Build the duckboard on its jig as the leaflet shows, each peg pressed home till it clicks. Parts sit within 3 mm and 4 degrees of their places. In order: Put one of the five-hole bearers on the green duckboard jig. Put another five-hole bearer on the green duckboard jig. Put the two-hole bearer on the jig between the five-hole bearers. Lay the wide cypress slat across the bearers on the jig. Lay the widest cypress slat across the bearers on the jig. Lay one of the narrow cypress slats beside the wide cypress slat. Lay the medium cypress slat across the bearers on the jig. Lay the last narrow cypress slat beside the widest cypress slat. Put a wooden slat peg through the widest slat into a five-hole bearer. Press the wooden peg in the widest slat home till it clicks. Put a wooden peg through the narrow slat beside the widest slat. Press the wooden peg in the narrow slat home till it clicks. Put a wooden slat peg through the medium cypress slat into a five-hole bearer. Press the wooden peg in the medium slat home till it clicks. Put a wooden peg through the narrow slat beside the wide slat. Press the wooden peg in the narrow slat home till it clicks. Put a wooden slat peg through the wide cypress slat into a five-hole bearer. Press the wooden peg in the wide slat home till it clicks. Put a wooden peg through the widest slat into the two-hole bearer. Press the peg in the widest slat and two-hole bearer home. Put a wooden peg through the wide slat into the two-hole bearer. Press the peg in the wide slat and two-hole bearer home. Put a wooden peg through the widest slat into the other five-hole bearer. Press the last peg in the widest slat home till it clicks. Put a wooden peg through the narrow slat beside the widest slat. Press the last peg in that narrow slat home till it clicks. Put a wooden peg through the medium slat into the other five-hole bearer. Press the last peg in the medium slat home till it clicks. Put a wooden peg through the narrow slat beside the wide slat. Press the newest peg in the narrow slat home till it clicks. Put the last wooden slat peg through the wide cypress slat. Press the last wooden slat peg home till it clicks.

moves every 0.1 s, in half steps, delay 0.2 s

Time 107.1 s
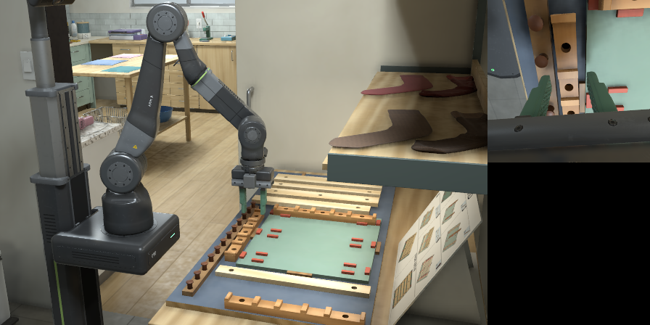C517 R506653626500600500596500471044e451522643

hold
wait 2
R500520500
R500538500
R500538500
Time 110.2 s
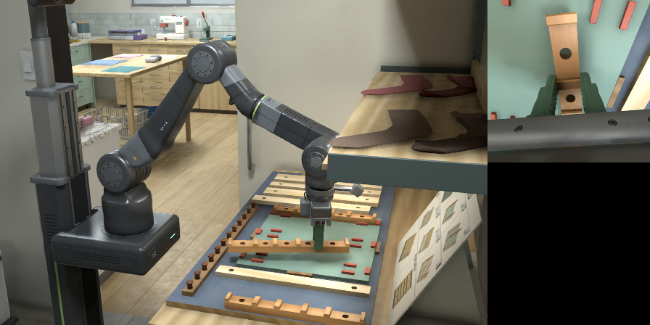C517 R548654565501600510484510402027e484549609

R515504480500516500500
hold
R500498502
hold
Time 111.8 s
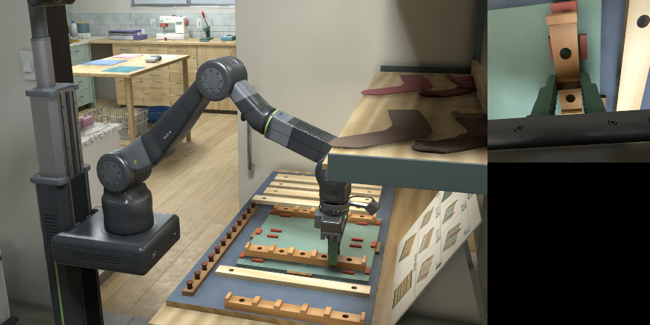C517 R552657559503599510469511406028e487554605

R495502495496500501500
R496506497488500502500
R498510502481498505500
R498506502485500504500
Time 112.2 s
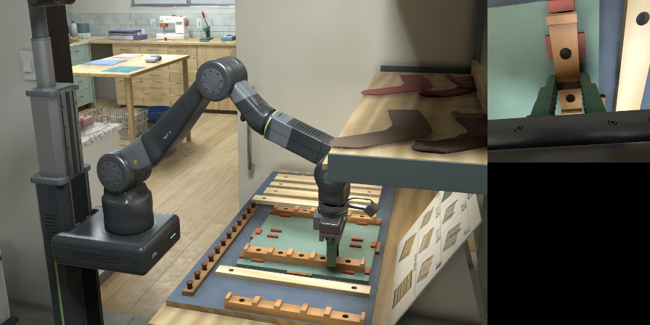C517 R552657558502600508469509405027e487554606

R498502502494500501500
hold
hold
R498500500500500500510
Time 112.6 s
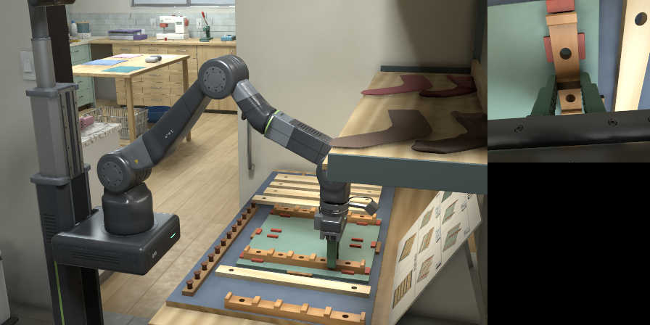C517 R552659559500600500469500405027e488554608

R498500500500500500508
hold
hold
hold
hold
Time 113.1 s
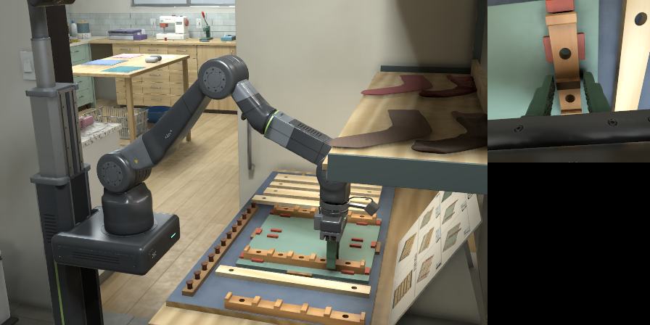C517 R552659558500600500469500405035e488554608

R498490502
R498480502
R498472502
R498472500
R492480489500500500509
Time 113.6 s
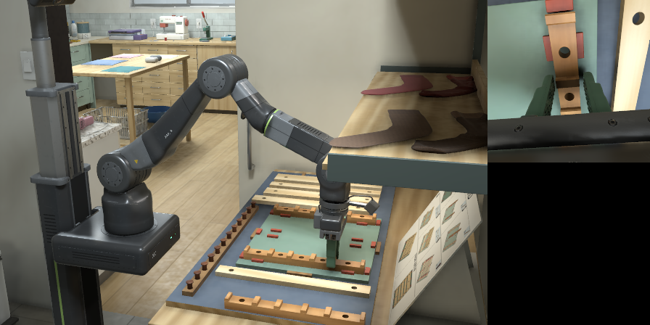C517 R552657558500600500469500405035e487552608

R480492470
R466498448
R455498428
R449498417
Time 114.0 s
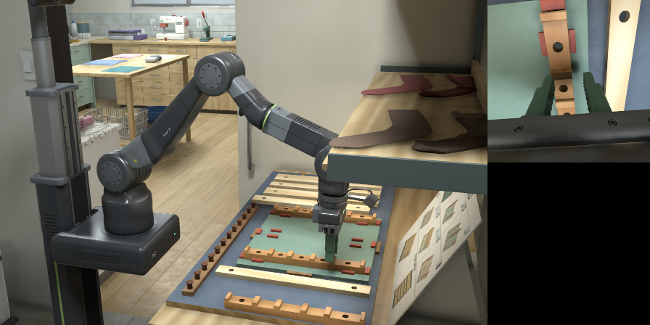C517 R549653554500600500469500405044e485552605

R447498414
R447500416
R449498417
R449500417
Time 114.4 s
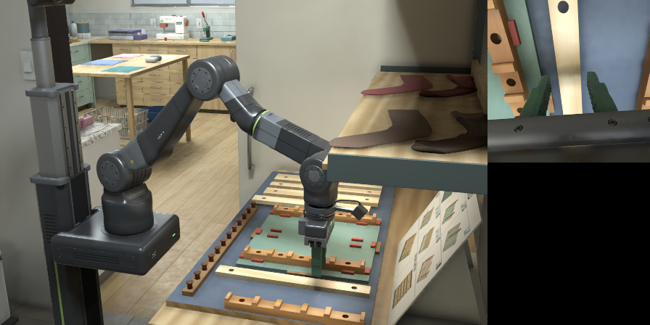C517 R538653536500600501469500405044e480554595

R449502417
R457504430
R469504452
R482504475
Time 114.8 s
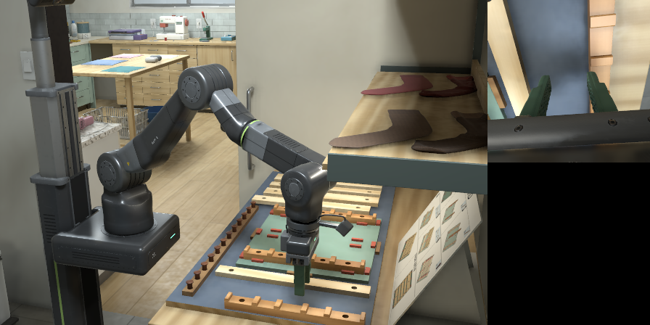C517 R527654518500600501469501405044e477558585

R491500490
hold
hold
hold
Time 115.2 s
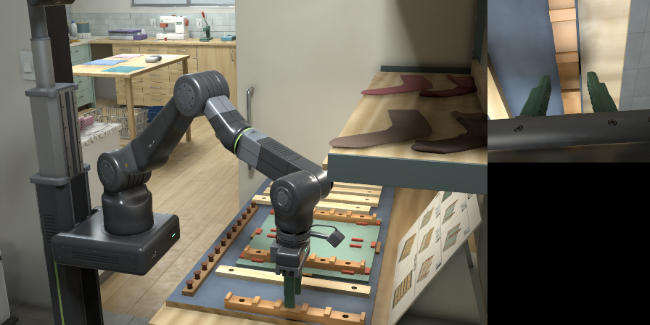C517 R524655512500600500469500405044e476559583

hold
R500520502
R500538502
R500538502
R500522502
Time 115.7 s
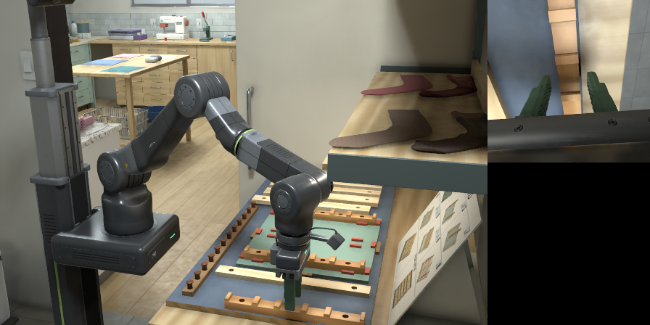C517 R524659512500600500469500405044e477561582

R499510504
hold
R498498502
R498498502500500500460
